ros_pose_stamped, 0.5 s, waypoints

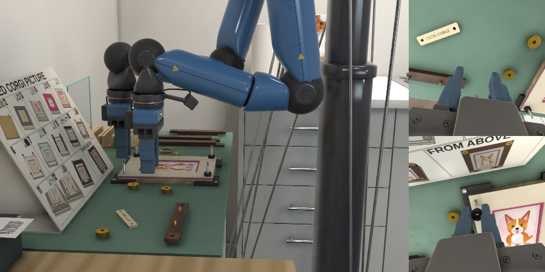R 409 82 73, 0 0 -100, 0 -100 0, 17. L 318 243 91, 0 1 -100, 1 -100 -1, 42. Base. Camera 123 1350 418, 7 -97 -23, -100 -7 0
right_pose: {position: {x: 0.4093, y: 0.0821, z: 0.0731}, orientation: {x: 1.000, y: 0.001, z: 0.001, w: 0.002}}
right_gripper: {position: 0.0168}
left_pose: {position: {x: 0.3178, y: 0.2430, z: 0.0910}, orientation: {x: -1.000, y: -0.004, z: 0.001, w: 0.003}}
left_gripper: {position: 0.0420}
base: {forward: 0.0000, left: 0.0000, turn_left: 0.000}

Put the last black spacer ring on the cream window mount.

right_pose: {position: {x: 0.4095, y: 0.0822, z: 0.0361}, orientation: {x: 1.000, y: 0.001, z: 0.002, w: -0.001}}
right_gripper: {position: 0.0092}
left_pose: {position: {x: 0.3178, y: 0.2428, z: 0.0912}, orientation: {x: -1.000, y: 0.000, z: 0.000, w: 0.000}}
base: {forward: -0.0001, left: 0.0001, turn_left: 0.000}
